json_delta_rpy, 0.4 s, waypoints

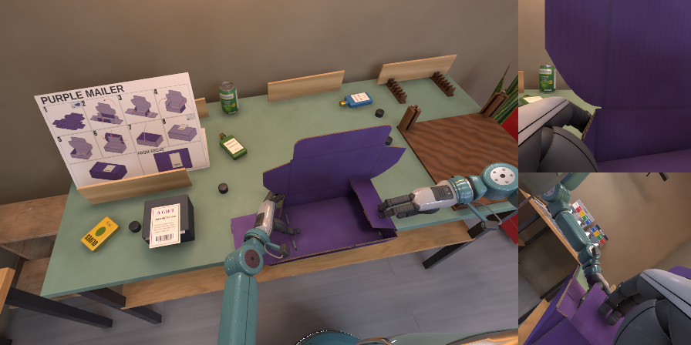R 400 -139 892, 17 50 -85, 0 86 51, 53, tips 15 13 124, 21 82 125, 4 80 126. L 487 102 826, 23 -75 -62, -96 -8 -26, 92, tips 20 8 123, 20 -93 127, 4 -105 125. Base. Camera 143 228 1517, 59 -8 -81, -18 -98 -4

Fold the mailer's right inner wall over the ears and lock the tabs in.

{"right": {"position": {"x": 1.0, "y": 4.8, "z": -24.5}, "rotation": {"roll": -10.6, "pitch": 0.0, "yaw": 0.5}, "grip": 0.53, "thumb": {"thumb_x": -0.1, "thumb_y": 0.1, "thumb_z": 0.0}, "index": {"index_x": 0.0, "index_y": -3.9, "index_z": 0.0}, "middle": {"middle_x": 0.0, "middle_y": -0.2, "middle_z": 0.0}}, "left": {"position": {"x": -0.9, "y": -1.8, "z": -3.6}, "rotation": {"roll": 0.3, "pitch": -0.7, "yaw": 0.0}, "grip": 0.81, "thumb": {"thumb_x": -8.6, "thumb_y": -3.2, "thumb_z": 0.0}, "index": {"index_x": 1.0, "index_y": 2.0, "index_z": 1.0}, "middle": {"middle_x": 0.6, "middle_y": -0.4, "middle_z": 0.7}}}
